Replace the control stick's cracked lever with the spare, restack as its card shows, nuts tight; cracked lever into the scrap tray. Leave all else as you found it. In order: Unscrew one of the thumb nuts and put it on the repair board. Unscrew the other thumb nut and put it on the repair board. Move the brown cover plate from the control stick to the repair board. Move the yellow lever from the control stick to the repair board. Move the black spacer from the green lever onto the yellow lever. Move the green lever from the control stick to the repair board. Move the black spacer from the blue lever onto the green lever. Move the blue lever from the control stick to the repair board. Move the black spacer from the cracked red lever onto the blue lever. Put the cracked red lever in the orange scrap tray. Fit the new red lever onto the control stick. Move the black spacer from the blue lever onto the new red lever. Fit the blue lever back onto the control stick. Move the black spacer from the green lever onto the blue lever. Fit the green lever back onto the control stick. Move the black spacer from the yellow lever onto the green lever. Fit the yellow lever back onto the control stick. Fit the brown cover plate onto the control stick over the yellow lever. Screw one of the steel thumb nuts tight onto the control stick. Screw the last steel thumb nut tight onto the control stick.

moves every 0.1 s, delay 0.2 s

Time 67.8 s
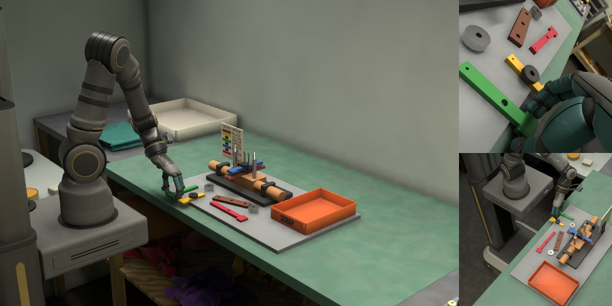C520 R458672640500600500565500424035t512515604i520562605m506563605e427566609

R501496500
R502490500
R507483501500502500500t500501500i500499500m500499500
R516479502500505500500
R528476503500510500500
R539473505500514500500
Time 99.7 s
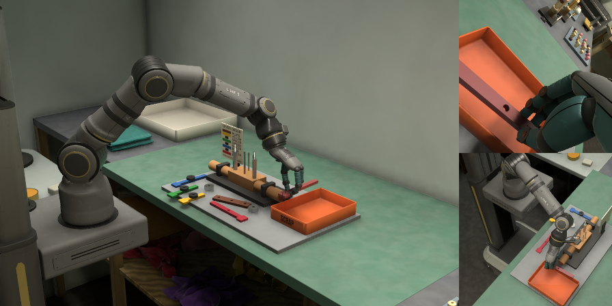C520 R539658609500600500563500422009t512528604i521548606m505549605e455581597

R504520495t500499500i500501500m500501500e509511497
R501512498
R500506500500500500500t500499500i500502500m500502500
R500501500t500498500i500502500m500502500
Rt500495499i500507499m500506499
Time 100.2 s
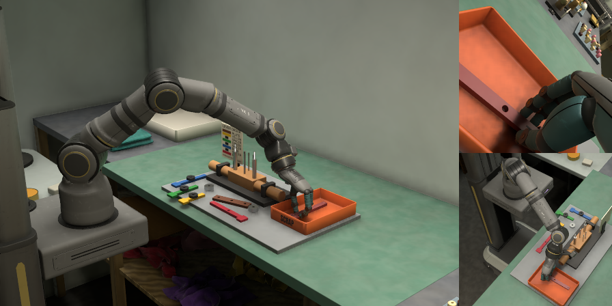C520 R544670604500600500563500423012t512525605i521550606m505551606e460587596

Rt500494500i500510499
Rt501497500i499506500
Rm500502500
hold
R500496500
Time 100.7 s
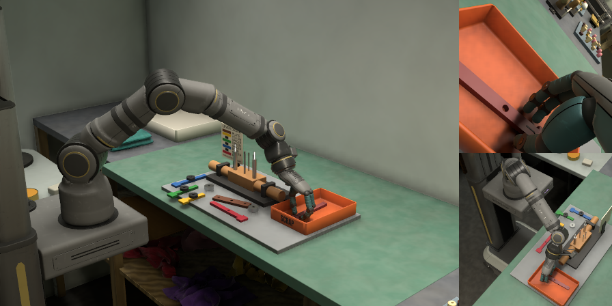C520 R544670604500600500563500423025t512520604i521558605m505557605e461587596

R500490500
R498481500500499500500
R494472500500498500500
R484466499500496500500
R471463498500493500500
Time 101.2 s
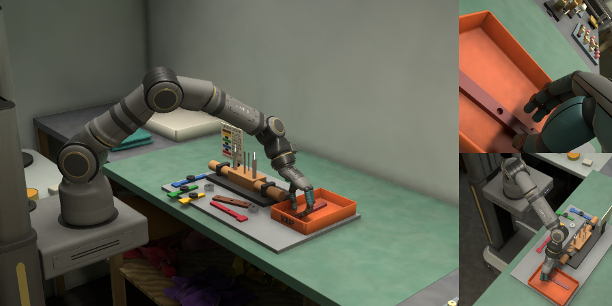C520 R543666604500600500564500423025t513521604i520558606m505557605e460586596

R459462496500490500500
R451462496500487501500
R449466497500483501500
R449474499500476501500
R453488501499468501500
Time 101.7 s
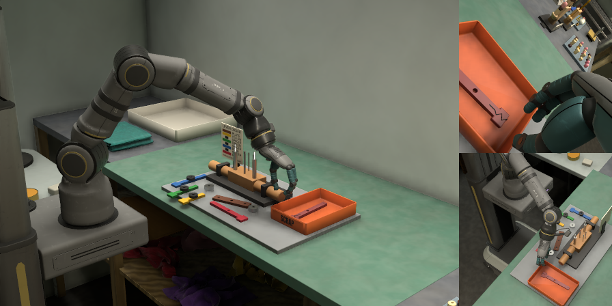C520 R527649603500600500575500434025t513521604i520558606m505557605e439569594

R460503504500460501500
R469513506500458501500
R479516506500462500500
R486516505500467500500
R489516505500471500500
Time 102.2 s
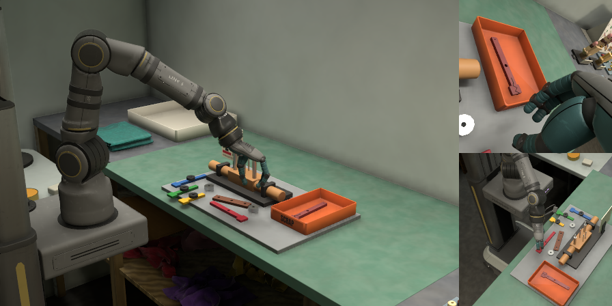C520 R512649604499600500597501476025t513521604i520558606m505557605e420563596

R490516504500473500500
R491515504500474499500
R491515504500474499500
R491515504500474500500
R489517506500471500500
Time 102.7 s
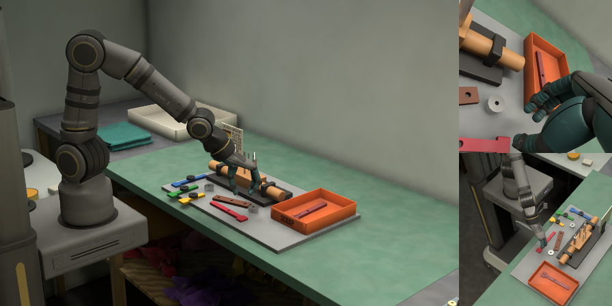C520 R506656606499600500599501516025t513521604i520558606m505557605e418562596

R488518507500467499500
R490517506500470499500
R492513505500476499500e513504483
R495508503500485500500e509503487
Re504502492
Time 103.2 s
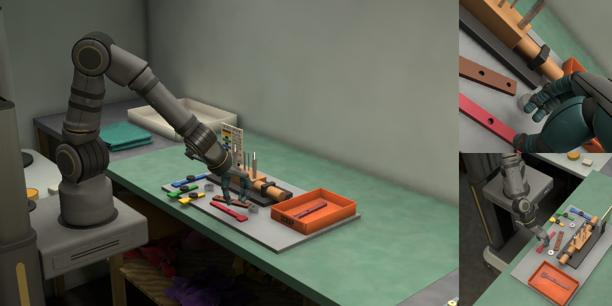C520 R502663608500600499584500555025t513521604i520558606m505557605e423563591

hold
R501500500500499500500
R501500500
hold
hold
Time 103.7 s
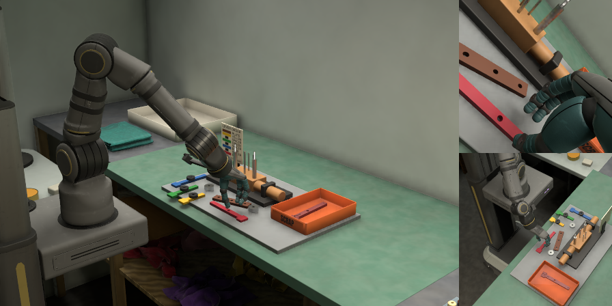C520 R501664609500600500578500563025t513521604i520558606m505557605e425564588

R500507501
R500513501
R500518501
R500518501t500503500i500496499m500498500
R500514501t500506500i500493499m500496500
R500508500i500494500m500496500
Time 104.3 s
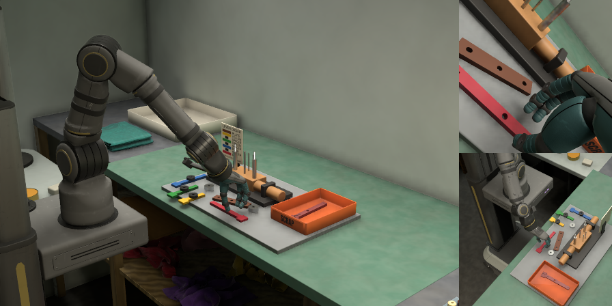C520 R501668609500600500578500563025t513521604i520558606m505557605e427565586

R501504500t500505500i500496500m500496500
R501501500t500504500i500496500m500496500
Rt500504500i500495500m500496500
Rt500500499i499500500m500495500
Rt500502500i499499500m501500500
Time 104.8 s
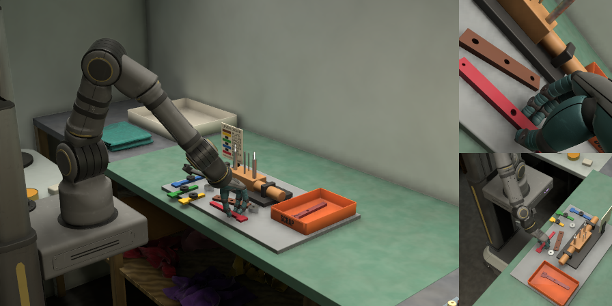C520 R500671609500600500578500563013t513526605i521551605m505552605e430567583

Rt501510497i499496498m500497498
Rt502518494i499492497m500495497
Rt502522492i498490496m499491496
hold
hold
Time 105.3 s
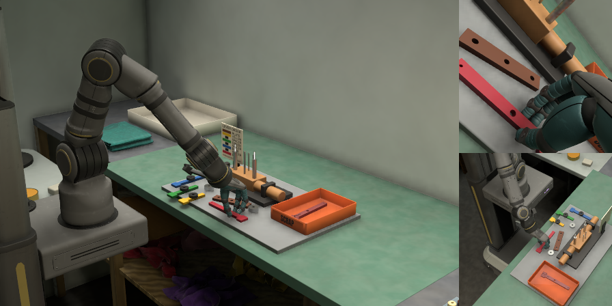C520 R501671609500600500578500563009t513528604i520549605m506550605e430567583

R501494501
R500488502500502500500
R500480506500508500500
R499475511500515500500
R498472515500521500500
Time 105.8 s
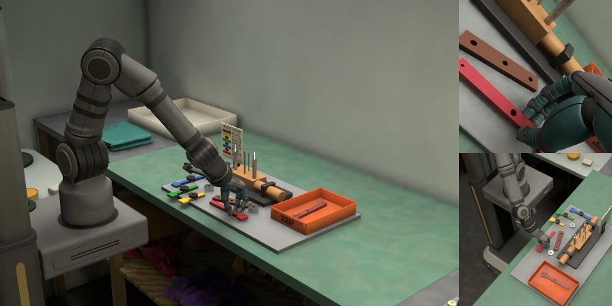C520 R501670609500600500578500562009t513528604i520549605m505550605e429566584

R498471519500526500500
R498470521500528500500
R498469522501529500500
R499469521501529499500e464503544
R499469520500530499500
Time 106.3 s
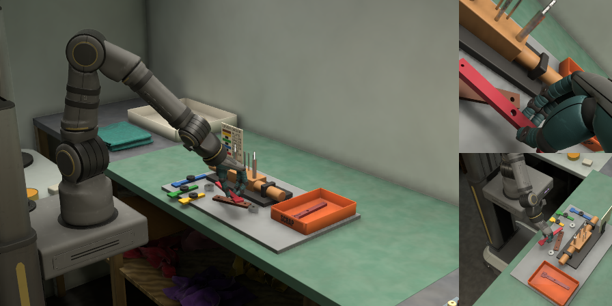C520 R500659615499600499593501537009t513528604i520549605m505550605e416562597

R498466523500534500500
R498462528500541501500
R500464535500546501500
R504472540500548500500
R509485543500546500500
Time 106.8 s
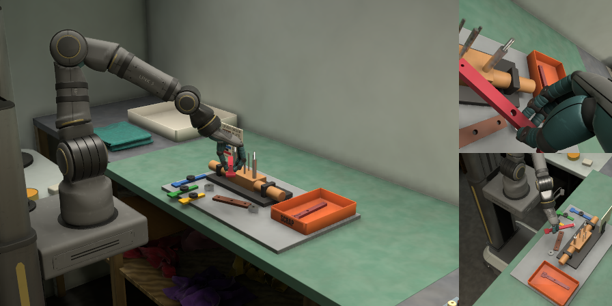C520 R499642626500600500599500485009t513528604i520549605m505550605e397573630

R514497543500543500500
R515504538500537500500
R514507532500530500500
R510508522500521500500
R506509513501513500500
